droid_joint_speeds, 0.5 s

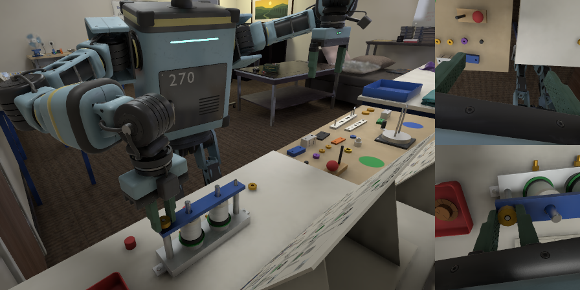R joints 86 45 -77 85 80 -91 21, 525 -296 121, 0 0 -100, -30 95 0, 24. L joints 125 60 -96 113 107 -99 54, 394 298 313, 0 0 -100, 0 -100 0, 110. Torso joints 504. Base. Camera 900 -379 462, -78 44 -45, 51 86 -4

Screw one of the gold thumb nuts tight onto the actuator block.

[-0.07, -0.01, 0.11, 0.01, -0.05, -0.05, 1.89, 1.00, 0.00, 0.00, 0.00, 0.00, 0.00, 0.00, 0.00, 0.00, -0.001, 0.000, 0.000, 0.000]
